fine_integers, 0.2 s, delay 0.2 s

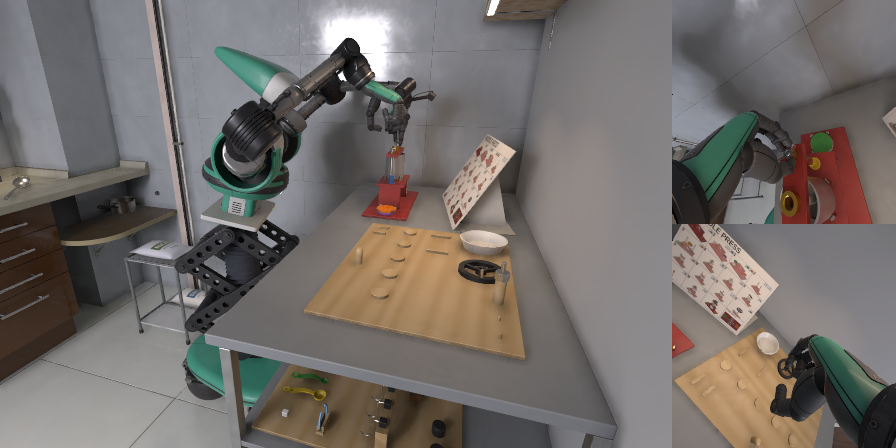R 471 -235 327, 6 0 -100, 100 1 6, 17, tips 17 24 106, 17 70 108, 6 43 74, -10 40 66, -21 39 59. L 553 238 240, 0 0 -100, 14 -99 0, 17, tips 15 -31 125, 23 -63 126, 7 -63 125, -10 -40 66, -21 -39 59. Base. Camera 393 -1259 447, -5 94 -35, 100 6 0
47099,-23518,32718,21805,22054,599,1699,1666,2442,10615,1704,6955,10788,591,4326,7413,-951,3989,6572,-2104,3885,5937,55316,23829,24049,31341,2170,4,1718,1527,-3058,12454,2345,-6262,12588,653,-6290,12531,-992,-3986,6596,-2136,-3878,5935,0,0,0

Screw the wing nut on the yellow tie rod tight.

47101,-23484,32733,21803,22052,600,1720,1661,2438,10614,1704,6883,10781,571,4331,7403,-955,3994,6571,-2083,3878,5941,55335,23904,23509,30740,-6305,52,996,1535,-3274,12441,2351,-5959,12512,653,-5890,12526,-992,-4086,6597,-2136,-3878,6035,1,-3,1
